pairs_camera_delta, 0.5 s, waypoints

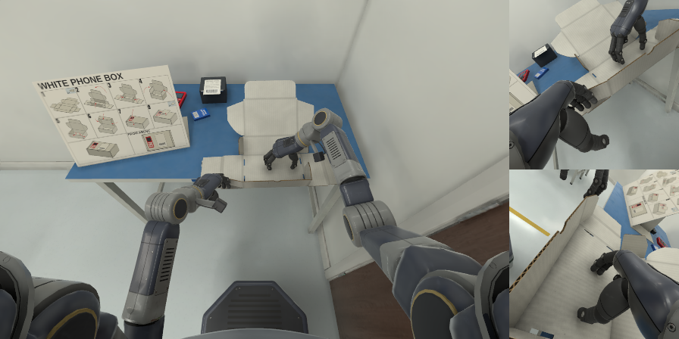R 98 -13 777, -1 57 82, -100 -3 1, 70, tips 16 3 124, 24 87 125, 7 89 125, -10 40 65, -21 39 58. L -99 86 665, 26 50 83, -18 87 -46, 60, tips 15 -9 125, 21 -84 126, 4 -84 125, -12 -85 121, -28 -87 109. Base. Head 0 55. Camera 1445, 0 -57 -82

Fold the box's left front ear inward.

R: position x=+1 y=+6 z=+6 rotation rx=-0.6 ry=+0.2 rz=-0.1 grip=-2 thumb thumb_x=+0 thumb_y=+2 thumb_z=+0 index index_x=+0 index_y=+1 index_z=+0 middle middle_x=+0 middle_y=-1 middle_z=+0 ring ring_x=+0 ring_y=+0 ring_z=+0 little little_x=+0 little_y=+0 little_z=+0 | L: position x=+31 y=-46 z=+20 rotation rx=+0.2 ry=-0.8 rz=-0.2 grip=+1 thumb thumb_x=+0 thumb_y=+0 thumb_z=+0 index index_x=+0 index_y=+0 index_z=+0 middle middle_x=+0 middle_y=+0 middle_z=+0 ring ring_x=+0 ring_y=+0 ring_z=+0 little little_x=+0 little_y=+0 little_z=+0
